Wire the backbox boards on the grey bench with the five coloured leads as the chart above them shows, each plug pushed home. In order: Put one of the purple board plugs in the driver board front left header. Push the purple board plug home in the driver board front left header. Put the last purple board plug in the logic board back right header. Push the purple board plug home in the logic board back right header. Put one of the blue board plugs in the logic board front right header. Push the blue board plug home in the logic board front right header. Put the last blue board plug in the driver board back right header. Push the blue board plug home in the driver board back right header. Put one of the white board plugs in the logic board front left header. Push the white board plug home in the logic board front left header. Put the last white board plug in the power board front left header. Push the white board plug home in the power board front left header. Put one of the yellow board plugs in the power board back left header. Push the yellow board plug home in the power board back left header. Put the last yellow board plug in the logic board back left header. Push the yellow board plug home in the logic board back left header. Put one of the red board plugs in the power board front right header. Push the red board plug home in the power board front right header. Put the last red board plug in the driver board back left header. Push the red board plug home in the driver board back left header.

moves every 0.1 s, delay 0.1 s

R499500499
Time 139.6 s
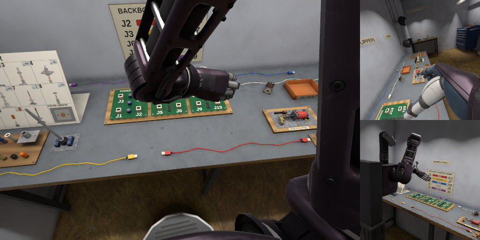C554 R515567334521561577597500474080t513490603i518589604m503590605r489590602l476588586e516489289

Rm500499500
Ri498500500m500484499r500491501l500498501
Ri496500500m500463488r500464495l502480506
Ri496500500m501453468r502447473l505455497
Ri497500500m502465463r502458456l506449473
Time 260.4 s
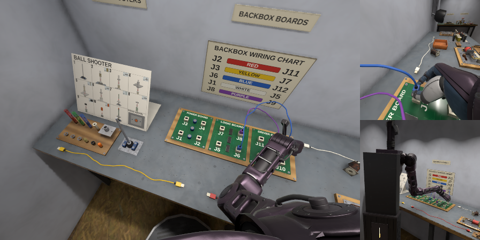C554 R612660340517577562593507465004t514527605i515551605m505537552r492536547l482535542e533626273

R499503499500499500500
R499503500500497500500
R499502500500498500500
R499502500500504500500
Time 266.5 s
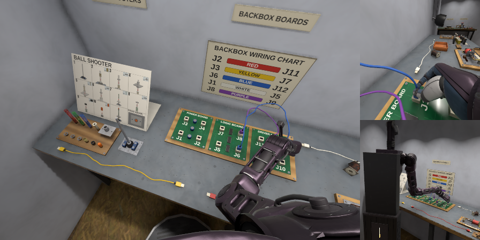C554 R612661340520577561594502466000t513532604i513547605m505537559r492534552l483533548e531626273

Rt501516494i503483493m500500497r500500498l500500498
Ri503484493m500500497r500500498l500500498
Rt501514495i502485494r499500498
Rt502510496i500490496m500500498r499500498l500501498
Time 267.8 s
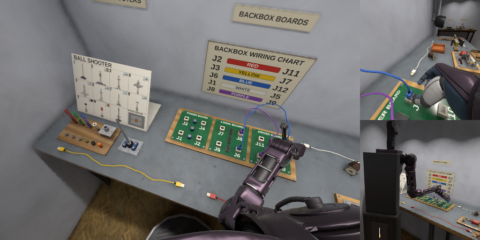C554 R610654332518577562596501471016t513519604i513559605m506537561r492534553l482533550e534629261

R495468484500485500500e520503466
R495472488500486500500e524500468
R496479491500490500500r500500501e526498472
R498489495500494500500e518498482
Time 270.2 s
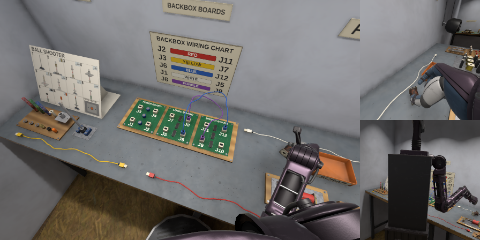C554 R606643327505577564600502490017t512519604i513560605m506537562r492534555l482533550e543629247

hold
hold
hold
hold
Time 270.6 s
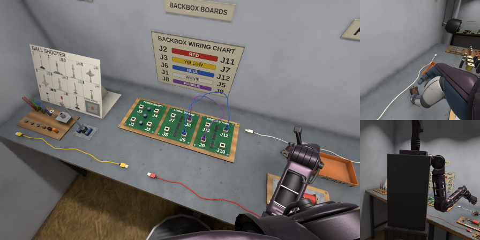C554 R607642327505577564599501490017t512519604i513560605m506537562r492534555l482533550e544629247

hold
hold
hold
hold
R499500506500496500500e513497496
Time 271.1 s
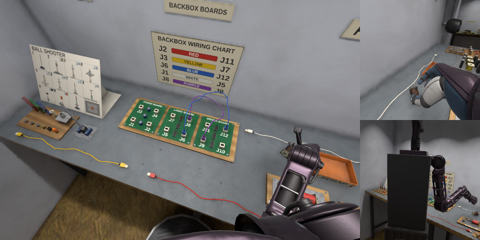C554 R607642327505577564599501490017t512519604i513560605m506537562r492534555l482533550e544629247

R499500513500491500500e525494494
R498501520500486499500e532492496
R498501525500483499500
R496501527499480499500
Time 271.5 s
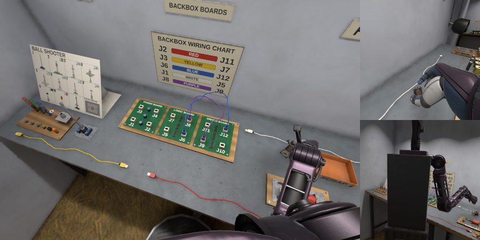C554 R607643333497577564600501503017t512519604i513560605m506537562r492534555l482533550e555626245

R495500526500480500500
R494501524500480500500
R494501523500480500500
R493501521500479499500
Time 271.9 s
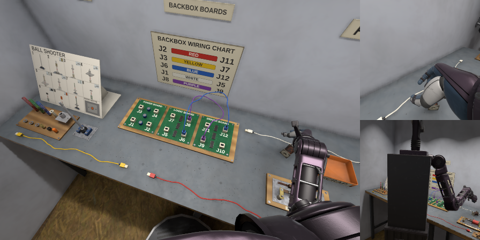C554 R605643342482577561596501527017t512519604i513560605m506537562r492534555l482533550e564623247

R493501519500479499500
R492501517500479499500
R492501516500480500500
R491502515500480500500
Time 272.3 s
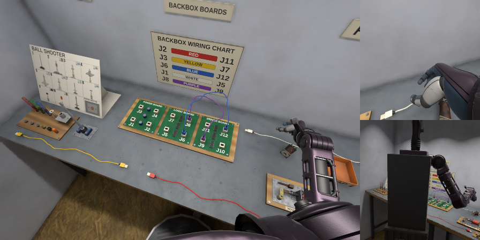C554 R602644349467578553584500553017t512519604i513560605m506537562r492534555l482533550e575616249

R491503513499480500500
R491505511499479499500
R491507509500479499500
R491512508500480500500
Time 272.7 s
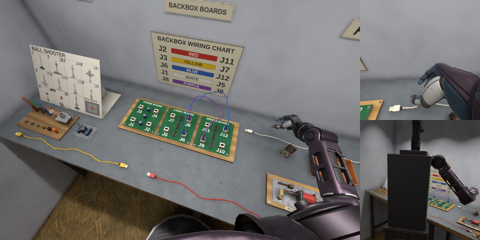C554 R598646355452579539563500577017t512519604i513560605m506537562r492534555l482533550e587606256

R491516506500481500500
R490523505500483500500
R490529504500486499500
R491530503500490499500
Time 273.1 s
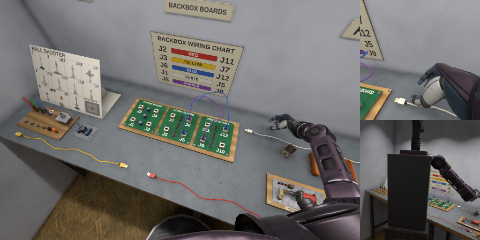C554 R595653357445579528545500589017t512519604i513560605m506537562r492534555l482533550e586605262

R492527502500492500500
R494517501500495500500
R496508501
hold
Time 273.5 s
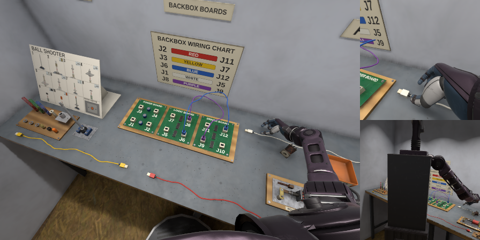C554 R592663358442578521534500594017t512519604i513560605m506537562r492534555l482533550e580608271

hold
R499499499
hold
hold
R492505502
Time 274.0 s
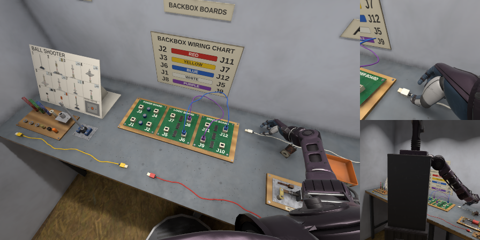C554 R592664358442579521534500594017t512519604i513560605m506537562r492534555l482533550e580608272

R486510505500501499500
R481515507
R483515507
R486514505500501500500
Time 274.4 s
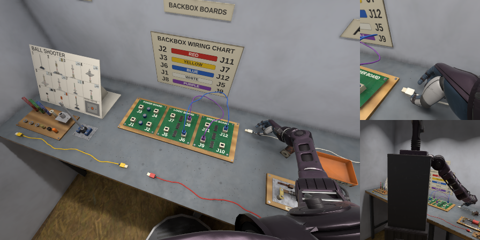C554 R587668360443579521535500594017t512519604i513560605m506537562r492534555l482533550e577609273

R490512503
R493510501
R494508501
hold
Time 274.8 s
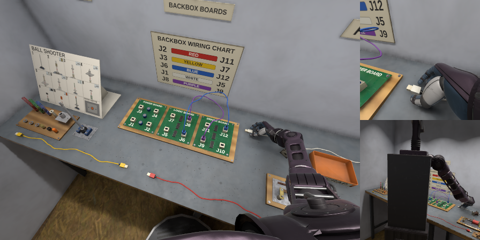C554 R584673361443579522535500594017t512519604i513560605m506537562r492534555l482533550e573611277

R498501500
hold
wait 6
R499499499t500504500i500497500
hold
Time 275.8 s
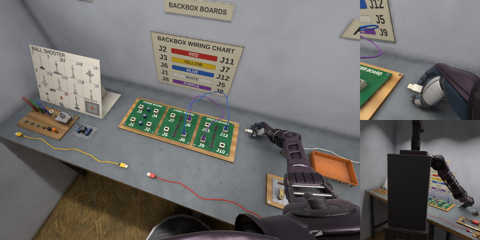C554 R583674362443579522535500594015t513520604i513559605m506537562r492534555l482533550e572611278

Rt500504500i500497500
Rt500503500i500497500
Rt500503500i500497500
Rt500503500i500497500
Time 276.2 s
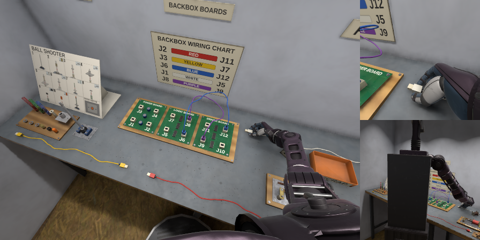C554 R583674361443579522535500594009t513524604i513555605m506537562r492534555l482533550e572611278

Rt500503500i500496500
Rt500503500
Rt500499500i500499500
R499499499t500507498i501493498m500500499r500500499l500500499
Rt502516495i503485495m500500497r500500497l501500498
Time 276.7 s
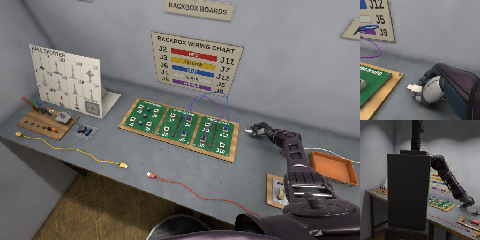C554 R583674361443579522535500594006t513526604i513553605m506537562r492534555l482533550e572611278

Rt502521492i503480492
R499495499i503481492m500500497l501500498
R499489499t502521492i504480492m500500497r500500498l501500498
R501481499r500500498
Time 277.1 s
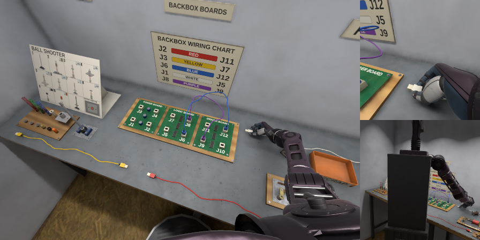C554 R583672361443579522535500594004t513528604i513552605m506537558r492534552l483533547e573611276

R503472498m500500497r500500498l500500498
R504467498
R503469497t505520492i500480491m500500498r500500498l500500498
R501478498m500500498r500500498
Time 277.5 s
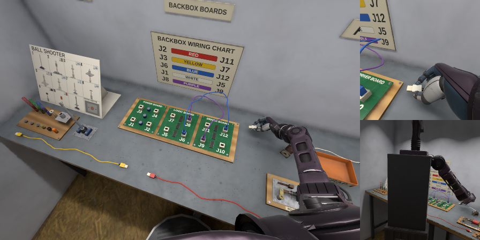C554 R585661361443579522535500594003t510529604i518551605m506537555r492534550l483533545e579609269

R500489499
Rt507520492i498480490m500501498r499501498l500501499
hold
Rt508520492i499480491
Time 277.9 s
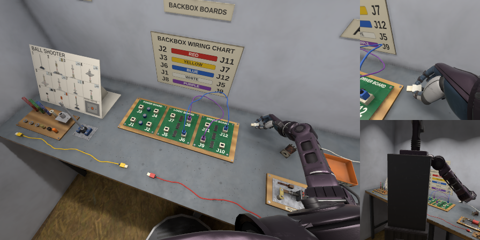C554 R585659361443579522535500594004t512528604i514552605m506538553r492534548l482533544e581609268

hold
Ri503481492r500501499l500501499
hold
Rt499520492r500501499
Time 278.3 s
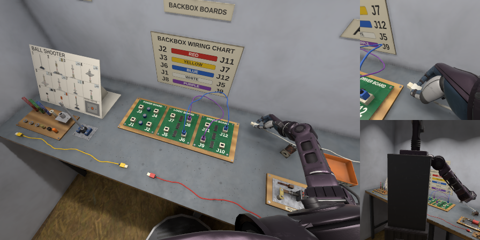C554 R585659361443579522535500594004t518528604i513551605m506538552r491535547l482534543e581609268

hold
hold
hold
hold
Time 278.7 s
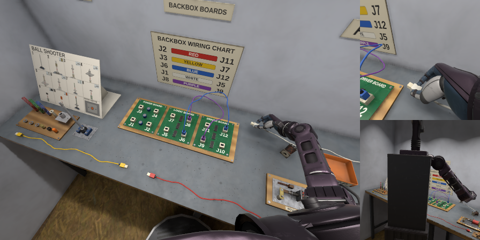C554 R585659361443579522535500594004t517528604i513551605m506538552r492535547l482535543e581609268

hold
Rt498520492r500501500
hold
R497491501501499498500
R495480503502497496500
R491466505503495494500e515487495
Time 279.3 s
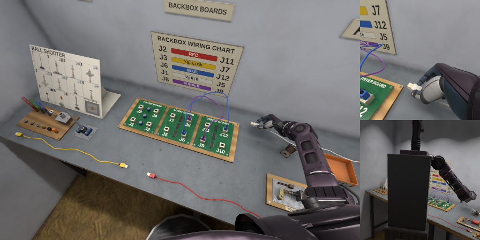C554 R585657361444580522534498594004t515528604i513552605m506538552r492536547l482535543e582608267

R487455508503494492500e518483496
R478452512504492490500
R469456516506490488500
R459464519507488486500
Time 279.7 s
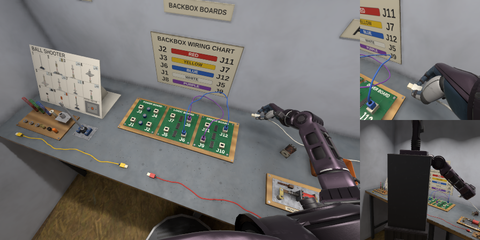C554 R579640365452585521525490596004t514528604i513552605m506538552r492536547l482535543e587602268

R452473521507488486500
R449482521507488486500
R450488519506488486500
R452491517507488485500
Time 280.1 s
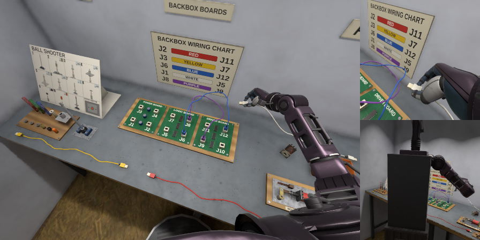C554 R564631372464591522508480598004t514528604i513552605m506538552r492536547l482535543e585602274

R454494515507488485500t499520492i504480492
R454497513507488485500
R456499512506488486500
R457500511507488486500
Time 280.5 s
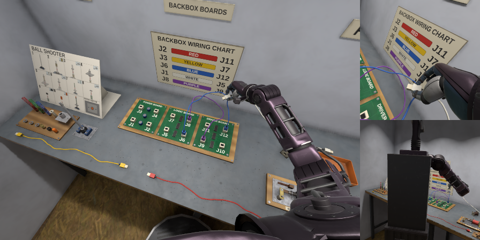C554 R546629379480595525487472595003t511529604i517552605m506538552r492536547l482535543e577604283

R457500510507488486500t507519493i499480491
R459501507507488485500
R461501503507488485500t510519492
R464502498507488486500
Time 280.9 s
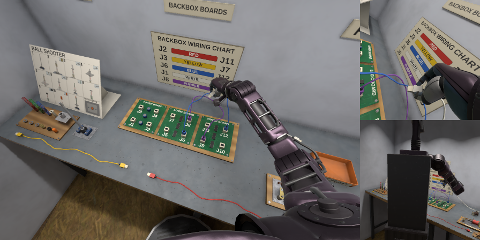C554 R530629384494595532465468588004t510528604i513551605m506538552r492536547l482535543e569606290

R465502494507488486500t504522491i504481492
R468503490507488486500
R469504487507488485500t500521492
R471504485507488485500i495480491
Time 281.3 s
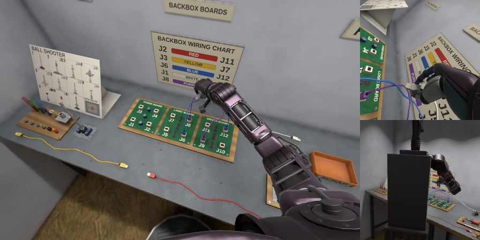C554 R515631383509590542443470577003t512529604i523550605m506538552r492536547l482535543e562608293

R471505483506488485500t506519492i493480490
R472505482506488486500t510518492
R472505482506488486500t511520492i500480491
R472505482507488486500
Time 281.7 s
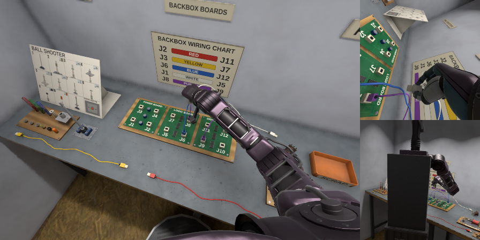C554 R504633377519583552426478563004t514528604i515551605m506538552r492536547l482535543e559610292

R471505482507488485500t503521491
R471505482506488485500
R471504482506488485500
R472505482507488485500
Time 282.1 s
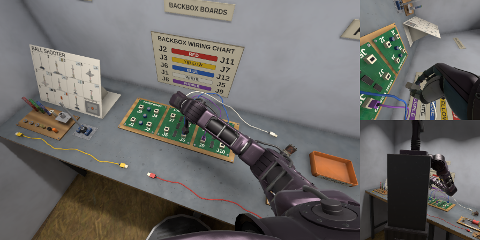C554 R494634371525575561414488550004t517528604i518551605m506538552r492536547l482535543e555611293

R472506482507488486500
R473512483506488486500
R474519485506489486500
R481526488505491488500
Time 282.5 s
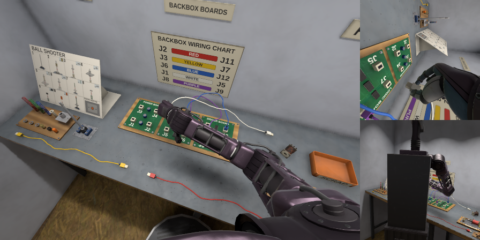C554 R484637365528564572406502535004t517528604i518551605m506538552r492536547l482535543e550613293

R487530492504493492500
R494531496502495495500
R498530498502497497500
R500529498501498497500
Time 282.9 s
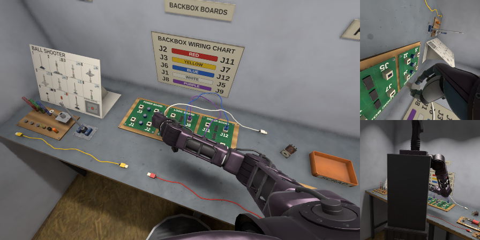C554 R478648362528556578404513525004t517528604i518551605m506538552r492536547l482535543e546615291

R499526498501498498500
R498518499
R499510499500499499500
R500503499500500499500
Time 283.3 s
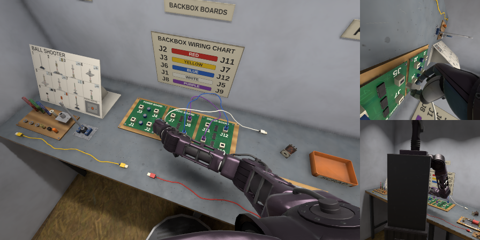C554 R478658362528554580404515523004t517528604i518551605m506538552r492536547l482535543e544618288

Ri499479490
hold
Rt502521492i500480491
Ri503482493
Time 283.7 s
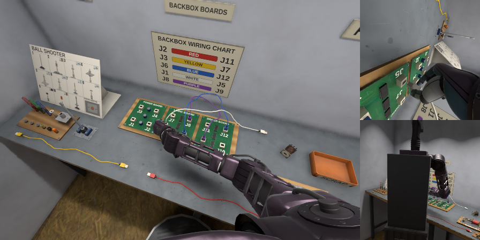C554 R478659362528553580404516523004t518528604i513551605m506538552r492536547l482535543e543618288

Rt500520492i502481492
R499500500i499479491
hold
Ri496478489
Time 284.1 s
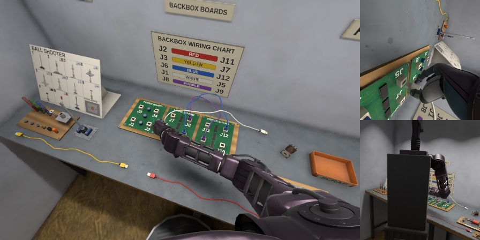C554 R478659362528553580404516523004t518528604i521551606m506538552r492536547l482535543e543618288

Ri499479490
hold
Rt500520492i503481492
hold
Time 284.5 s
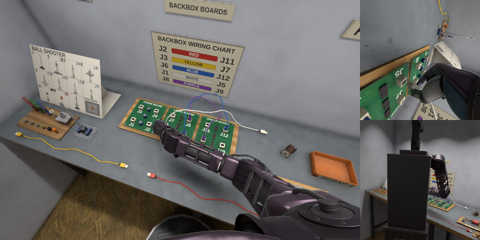C554 R478659362528553580404516523004t519528604i516551605m506538552r492536547l482535543e543618288

Rt499520492i498479490
Rt503521492i492478489
Rt508520492
Ri500479490
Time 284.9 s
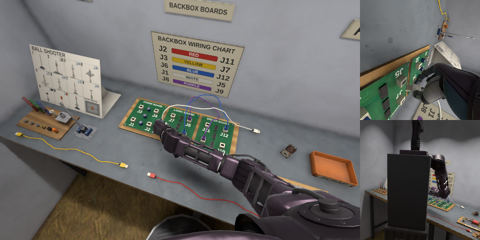C554 R478659362528553580404516523004t514528604i515551605m506538552r492536547l482535543e543618288

Ri503482492
Rt499521491i503483493
hold
Rt496520491i500480491
